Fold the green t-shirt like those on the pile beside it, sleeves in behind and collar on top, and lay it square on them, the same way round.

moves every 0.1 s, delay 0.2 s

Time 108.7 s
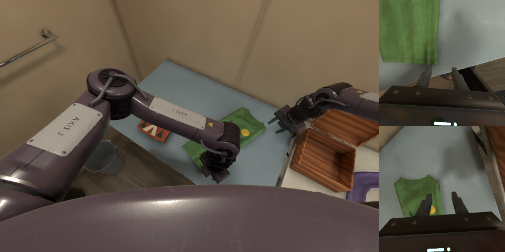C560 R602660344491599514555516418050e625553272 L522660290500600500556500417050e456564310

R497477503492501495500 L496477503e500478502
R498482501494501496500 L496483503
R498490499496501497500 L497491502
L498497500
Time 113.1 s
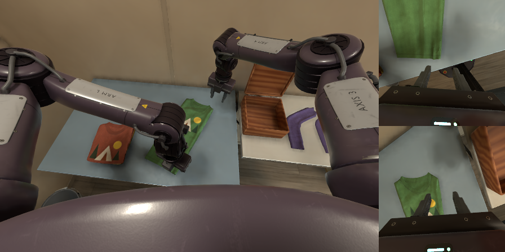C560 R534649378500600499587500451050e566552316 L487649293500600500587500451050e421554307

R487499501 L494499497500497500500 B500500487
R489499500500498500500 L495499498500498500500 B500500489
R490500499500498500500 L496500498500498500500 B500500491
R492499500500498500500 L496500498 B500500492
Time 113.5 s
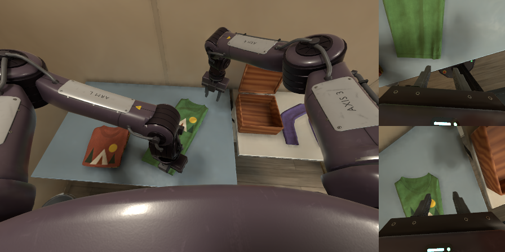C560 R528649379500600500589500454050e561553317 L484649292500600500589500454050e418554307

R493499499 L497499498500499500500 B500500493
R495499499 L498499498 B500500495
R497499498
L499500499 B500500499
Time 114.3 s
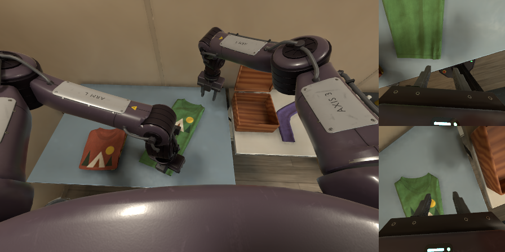C560 R524649380500600500590500456050e557554317 L482649292500600500590500456050e416554306

hold
R500499496500501500500 L499499501500501500500
R500499495500503500500 L498499504500503500500
R500499493500506500500 L496500507500506500500
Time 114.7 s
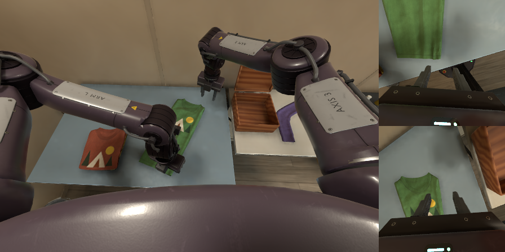C560 R524649379500600500590500456050e556554317 L482649292500600500589500455050e416554306

R500500491500508500500 L495500509500507500500
R498500489500509500500 L494500513500509500500
R497500488500511500500 L493501516500511500500
R497501487500513500500 L492501517500513500500
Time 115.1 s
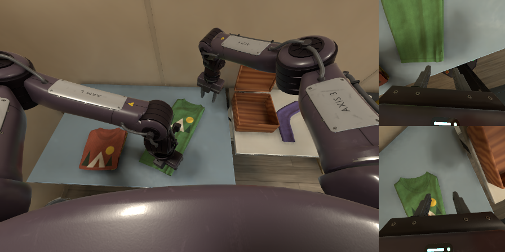C560 R523649376500600500584500446050e560554317 L480649297500600500584500446050e413553305

R497502486500513500500 L491501519501514500500
R496502485500514500500 L491502519501514500500
R495502485500514500500 L492503519500514500500
R494503485500514500500 L493503519500514500500
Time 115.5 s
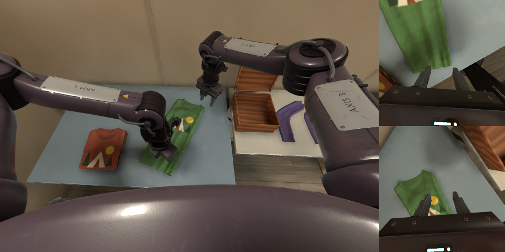C560 R522650371500600500572500430050e565555316 L476650305500600500571500430050e409551303

R494504486500514500500 L493504519500514500500e500494500
R494504486500514500500e500503500 L493504519500514500500
R493504486500514500500e498498500 L493504519501514500500
R493505485500514500500 L493505519501514500500
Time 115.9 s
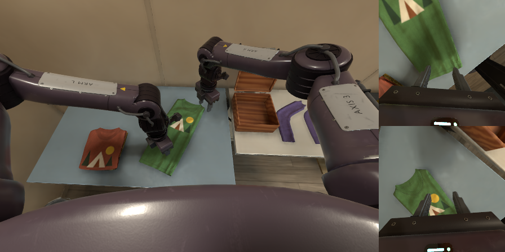C560 R519652365500600500555500416050e567557316 L473652314500600500554500416050e409549302

R492505485500514500500 L493505519500514500500
R492506486500514500500 L494506518500514500500
R492506486500514500500 L495506518500514500500
R492506486500514500500 L495506518501514500500
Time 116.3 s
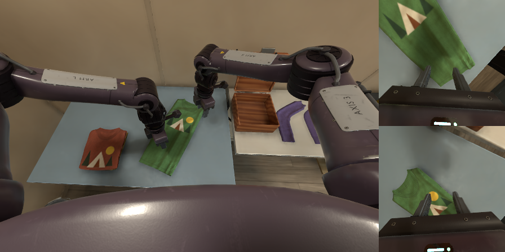C560 R515655360500600500536500407050e568559316 L470655323500600500535500406050e409549303

R491507486500514500500 L494506518501513500500
R491506486500514500500 L494506518500513500500
R491507486500514500500 L494507518500514500500
R491507487500514500500 L495507518500514500500
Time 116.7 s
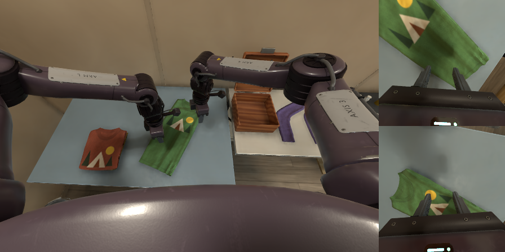C560 R511658354500600500514500401050e568562315 L467658332500600500514500401050e411549303

R491508486500513500500 L495507518501514500500
R490508486500513500500 L495508518501514500500
R489509486500514500500 L495509517500514501500
R489511486501514500500 L498510518500514500500e516504507
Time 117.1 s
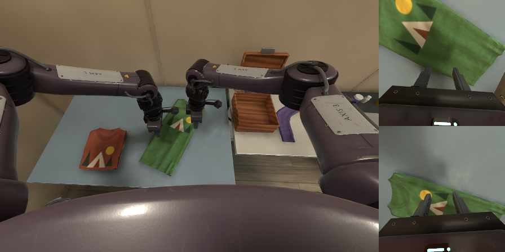C560 R507662348500600500493500400050e567567314 L465662340500600500492500400050e414550305

R488513486501514500500 L500512518501514500500e518505508
R488514487500513501500 L501513517501513500500
R489513488500512501500 L501514515500511500500
R491511491500510500500 L502512513500509500500e513517503
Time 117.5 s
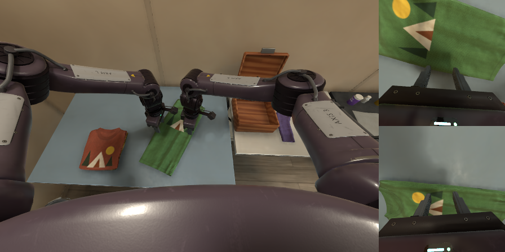C560 R501668343500600500472500404050e564572313 L464668348500600500471500404050e421552308

R491510492500508500500 L502509510501508500500
R493507493500505500500 L501507506501506500500
R496504495500503500500 L501504504500504500500
R499501497500502500500
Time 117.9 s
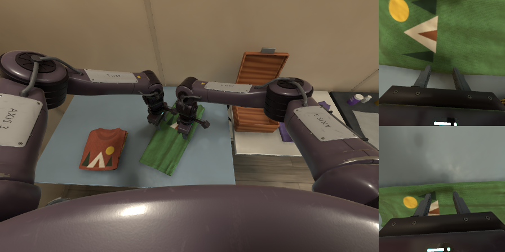C560 R498673339500600500460500408050e561576312 L465673353500600500460500408050e425557308

hold
L500499499
hold
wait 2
R501500499
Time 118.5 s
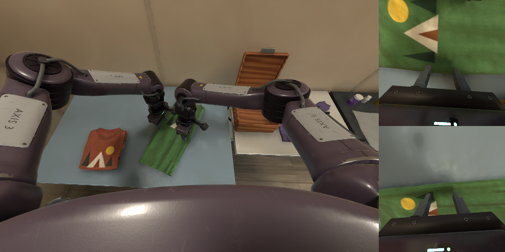C560 R497673339500600500459500409050e560576312 L465673354500600500458500409050e426557309

R502500499 L501499499
hold
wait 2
R499502498 L499503497
R497508495 L497510493
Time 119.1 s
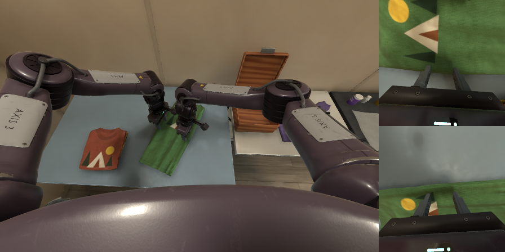C560 R498673339500600500459500409050e560576312 L465673354500600500459500409050e426557309

R497512494501500500500 L497513493501500501500
R499512497 L499511496
L500505499500500500500
R501501499 L500503499
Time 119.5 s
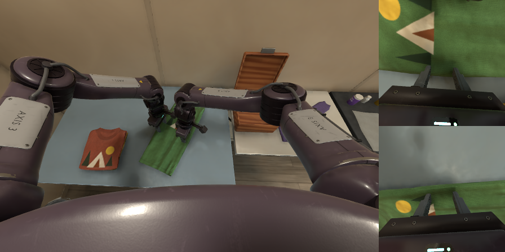C560 R496678338500600500459501409050e559579311 L464678353500600501458500409050e426560309

L500504498
R500501498 L500503498
L500502499
R501500499 L501502499
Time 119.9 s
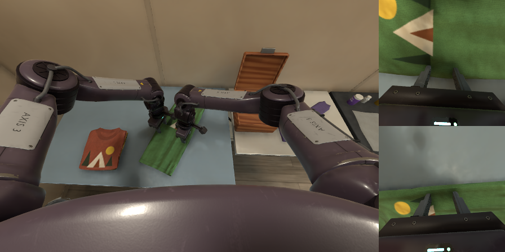C560 R496679338500600501459501409050e559579311 L464680352500600500458500409050e426561308

R501500499
R501501499 L500500499
L500500499
R500500499 L500501499
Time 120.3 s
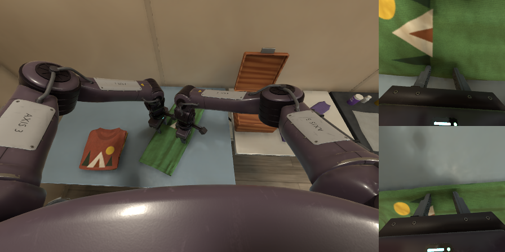C560 R496679338500600500459501409050e559579311 L464680352500600500458500409050e427562308

R500500499
R501501499 L500501499
R501501499
L500501499
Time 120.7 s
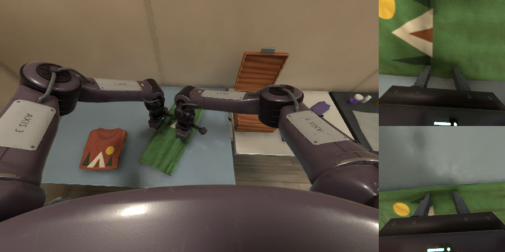C560 R496680338500600501459501409050e558580311 L464681353500600500458500409050e427562309

R500501500 L500502499
hold
R500500499
hold
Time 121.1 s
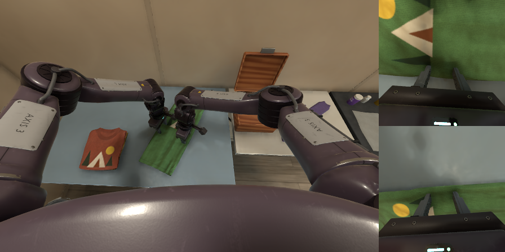C560 R496680338500600501459501409050e558580311 L464681353500600500458500409050e427563309

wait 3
R501501499 L500501498
hold
hold
R500500499
R500501499 L500502499
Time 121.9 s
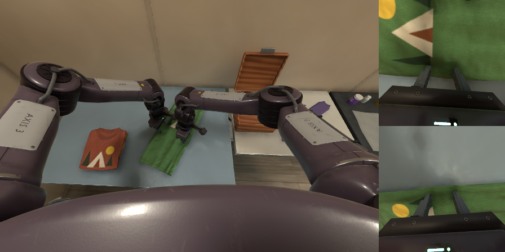C560 R496681338500600501459501409050e558580311 L464681353500600500458500409050e427562309

hold
R501501499
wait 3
R501501499500500500493 L500502498500500500493
hold
hold
R501502499500500500504
hold
R501501499
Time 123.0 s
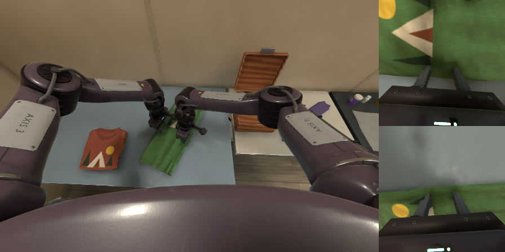C560 R496681338500600501459500409043e558580311 L464681353500600500458500409044e427563309

R501501499500500500493 L500502499500500500493
hold
L500502498
hold
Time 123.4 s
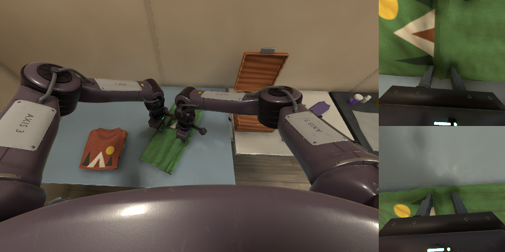C560 R496681338500600500459500409044e558580311 L464681353500600500458500409037e427563309

R501502499500500500494 L500502498500500501494
hold
R501501499500500500494 L500502498500500500494
hold
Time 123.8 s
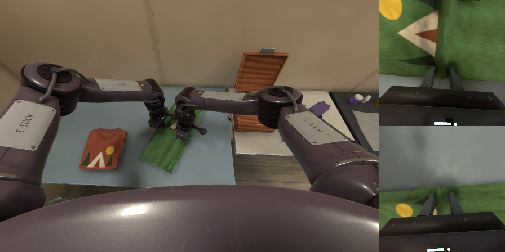C560 R496681338500600501459500409031e558580311 L464681353500600500458500409031e427563309

R501502499500500500494 L500502498500500500493
hold
R501501499500500500493 L500502499500500500494
hold
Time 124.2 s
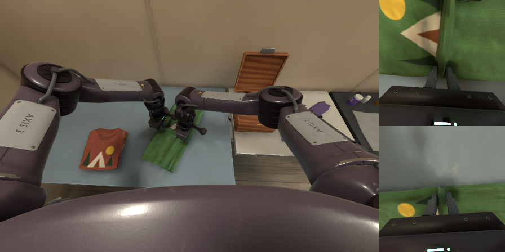C560 R496681338500600501459500409020e558580311 L464681353500600500459500409019e427563309

R501502499500501500493 L500502498500500500493
R501502498500501500493 L500502498500500500493
hold
hold
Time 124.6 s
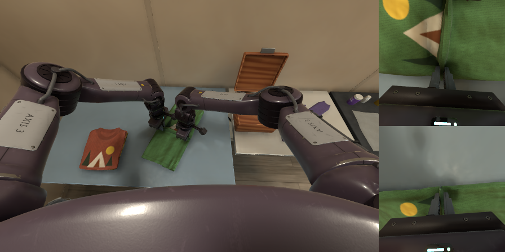C560 R496681338499600501458500409008e558580311 L464681353500600500459500409007e427563309

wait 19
L500503499
hold
L500502498
R501502499
hold
hold
hold
hold
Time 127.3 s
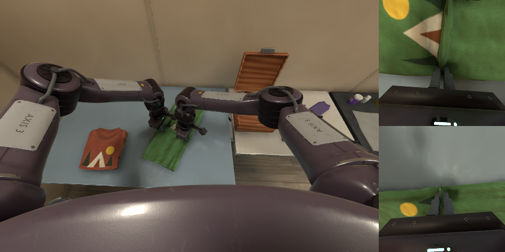C560 R496681338499600501458500409008e558580311 L464681353500600500459500409007e427563309

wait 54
R501502499500500500497 L500502498500500501497
hold
hold
hold
hold
hold
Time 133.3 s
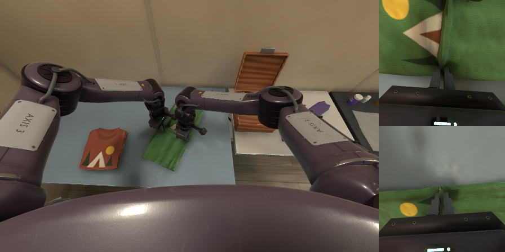C560 R496681338499600501458500409007e558580311 L464681353499600500459500409006e427563309

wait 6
R501500498 L500500499
R501498498 L500498499
R501496499 L500496498
R501493499 L500493498
R501490499500500499500 L499490498
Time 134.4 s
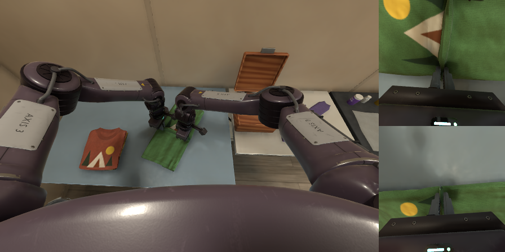C560 R496680338499600500458500409007e559580311 L464680352500600500459500409006e427562308

R501489499 L499488499
R500487498 L500487499
R500485499 L501485499
R501483499 L501483499500500499500
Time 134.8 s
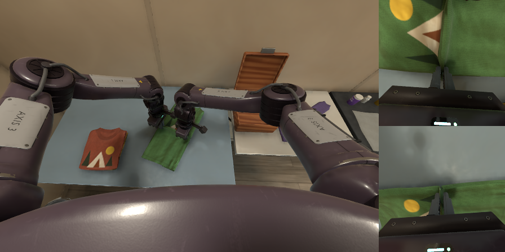C560 R496675338500600500458500409007e560578312 L464675352499600500459500409006e425559308

R501483499499499500500 L500482499
R500482499e499487505 L500481499
R500481499e499482506 L500481498
R501481499e501485504 L500481499
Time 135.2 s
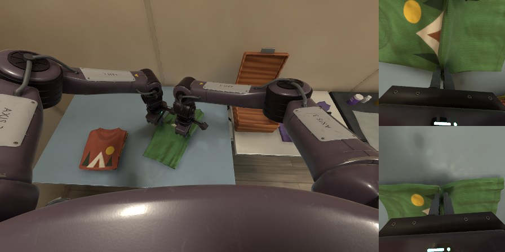C560 R496668338500600500459500409007e561574313 L464668353500600500459501409006e422554308

R501482499e499484504 L500481499
R501482499e499482504 L500481499499500500500
R501481499e499479504 L500481499
R501481499e497478504 L500481499
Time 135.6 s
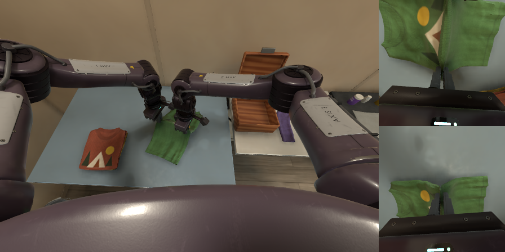C560 R496660338500600500459500409007e562566315 L464659353501600500458500409006e420549307

R501481499e498479503 L500482498
R500481499e498480502 L501481499
R501481500e495478503 L500481499
R501481500500499500500e496477501 L500481499500499500500e502494500
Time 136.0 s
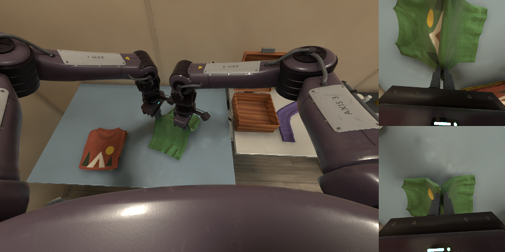C560 R496651338500600500459500409007e562556316 L464651353501600500458500409006e418544306

R501481500e496478500 L500481499e501490499
R500481499e495479499 L500481499
R501481500e498484499 L501481499
R501481500500499500500e498485499 L501481499500499501500
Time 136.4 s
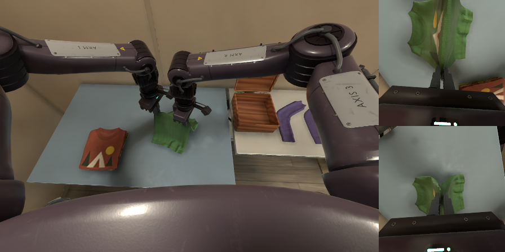C560 R496643338500600500460500408007e561545316 L464643353501600500459500409006e416539305

R501481501500498500500e496481498 L500480500500498501500
R501481501500497500500e498482497 L500481500500497500500
R501480503500497500500 L500480500500497500500
R501479504500497500500 L500480501500497500500
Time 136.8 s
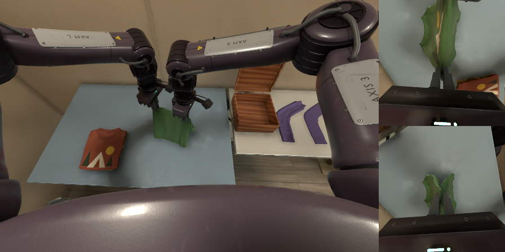C560 R496635339500600499462500407007e561538315 L463635353500600500462500408006e416535304

R502480505500497500500 L500480501500497500500
R502481506500497500500e496485497 L500481501500497500500
R502483506500497500500e492482496 L500482502500497500500
R502485506500497500500e494486496 L500484502500497500500
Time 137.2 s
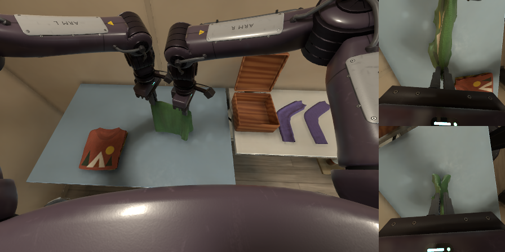C560 R497626342500600499466499406007e561532314 L463626354500600500466500406006e415531302

R501487506500497500500 L500487501500497500500
R501488507501496500500 L500488502500496500500
R501489507501494500500 L500490502500495500500
R502490508500494500500 L500491502499494500500e508495502
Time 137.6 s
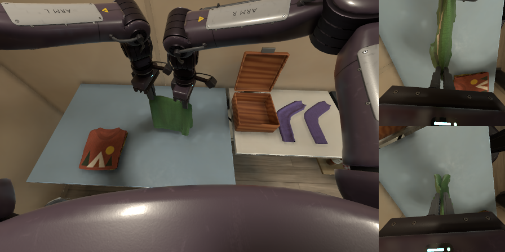C560 R497620345500600500471500404007e560527313 L463620356501600500471500404006e415529302

R502490509500494500500 L500491503500494500500e509492501
R502491509500494500500 L500490503500494501500e508493501
R502492510500494500500 L500491502500493501500e508494501
R501493511500494500500 L500492503500493500500
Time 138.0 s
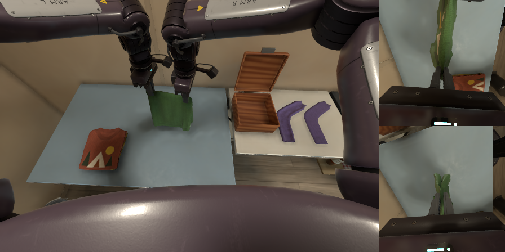C560 R498616350500600500480500402007e558524312 L463616357500600500480500402006e417526301

R501494512500494500500 L500493504500494500500
R502494511501494500500 L500495504500495500500
R502495510501494500500 L501496503500495500500
R502496509500495500500 L501496502500495500500
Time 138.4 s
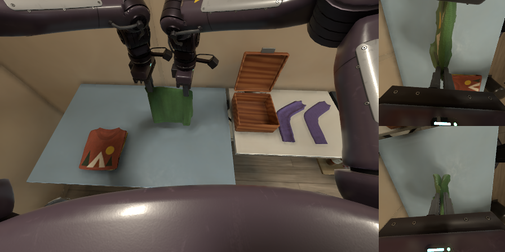C560 R498614355501600500489500401007e555523311 L462614360500600500489500401006e419524302

R501498507500496500500 L501497502500496500500
R501499506500497500500 L500499501500497500500
R501499505500498500500 L500499501500497500500
R501499503500498500500
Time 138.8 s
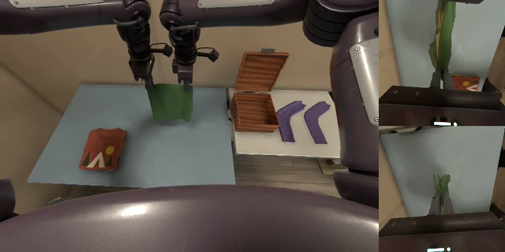C560 R498613359501600499496499400007e552523311 L462613361500600499495499400006e420525302

R501499501 L501499500501499500500
R501499500
hold
hold
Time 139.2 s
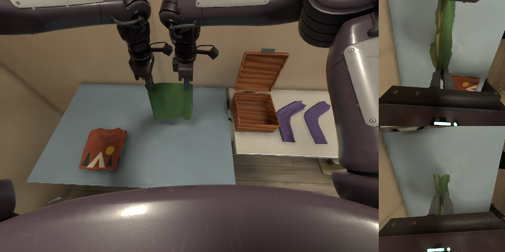C560 R498613361501600499497499400007e551523311 L462613362500600500497500400006e420525302

hold
hold
R501500498
R502500498
hold
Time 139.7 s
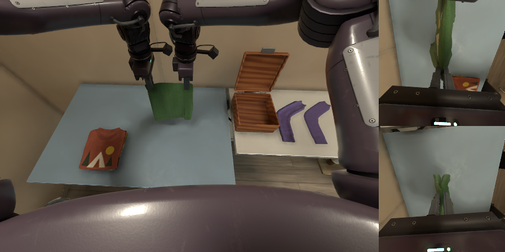C560 R498613361501600499497499400007e551523311 L462613362500600500497500400006e420525302

R501499498
hold
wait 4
B500502500
B500508500
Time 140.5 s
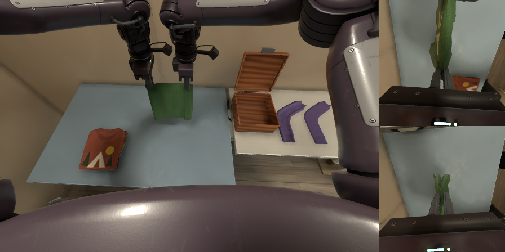C560 R498613361501600499497499400007e552523311 L462613362500600500497500400006e420525302

R500499498500499500500 B500516500
B500526500
B500535500
B501542500
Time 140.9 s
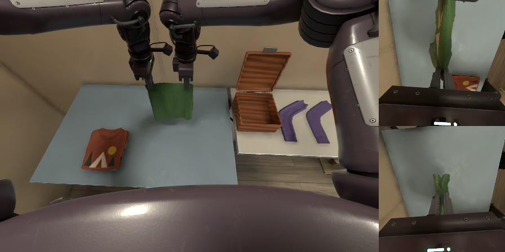C560 R498613361500600499498499400007e550523311 L462613362500600500497500400006e418525302

B501547500
R500500499 B501552500
B500556499
B500558499
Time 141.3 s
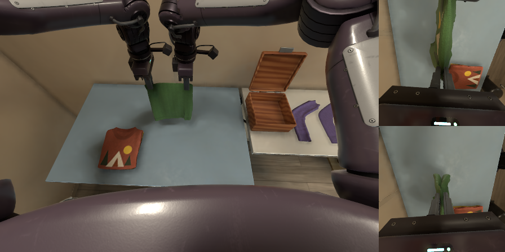C560 R498613361501600499498499400007e551523311 L462613362500600500497500400006e420525302

B500558500
B501557501
B501555500
B501550499
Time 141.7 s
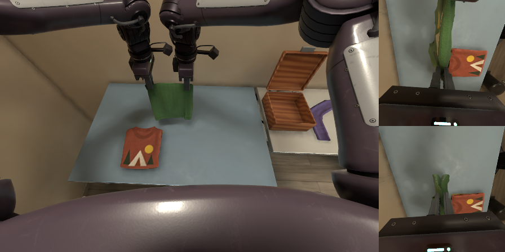C560 R498613361501600499498499400007e552523311 L463613362501600500497500400006e420525302

B500545500
B500539500
B500532500
B500523500
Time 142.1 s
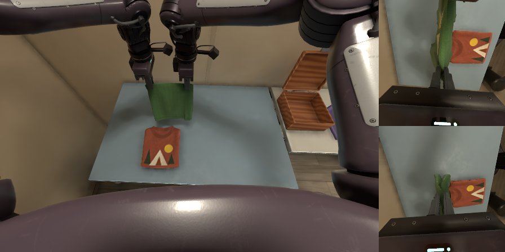C560 R499613361501600499498499400007e553523311 L463613362501600500497500400006e421525302

B500514500
B500506500
hold
hold
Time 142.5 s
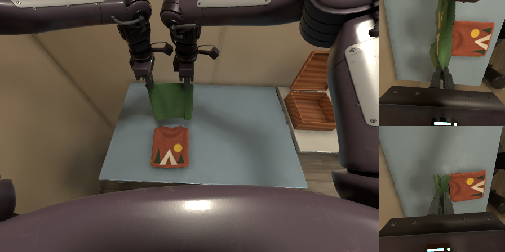C560 R499613361501600499498499400007e553523311 L463613362501600500497500400006e422525302

hold
L498499498
hold
hold
